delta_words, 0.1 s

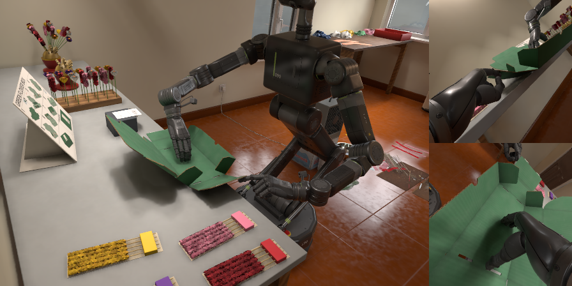R -99 656 1071, -7 99 9, 52 11 -85, 96, tips 16 -12 123, 21 105 124, 5 105 125, -13 107 122, -28 104 102. L 164 665 814, -77 64 4, 64 77 -3, 0, tips 33 -77 95, 29 -109 122, 6 -40 64, -9 -38 59, -21 -37 55. Base. Camera 1439, 3 50 87, 100 -6 0

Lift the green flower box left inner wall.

R down 10 away 6 tipaway 2t500500500i500500500m502492502r500500500l500500500 L left 26 up 43 away 19 cw 6 tipright 1t500499500i500498499m500500500r500500500l500500500 B500500500
